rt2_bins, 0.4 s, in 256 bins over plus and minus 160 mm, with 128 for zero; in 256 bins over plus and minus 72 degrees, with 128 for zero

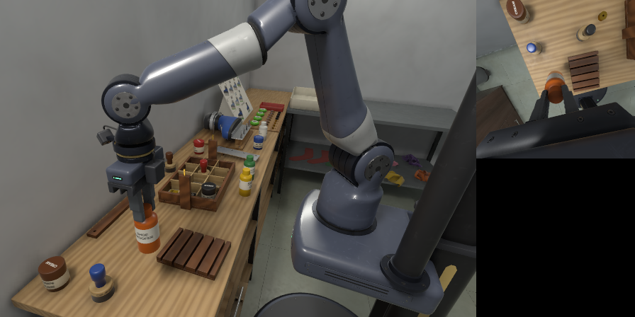R 455 299 226, 0 -1 -100, 11 -99 1, 27. Base. Camera 146 635 564, 29 -84 -45, -93 -35 5

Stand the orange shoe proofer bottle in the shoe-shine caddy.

0 155 58 143 128 128 128 255 128 128 128
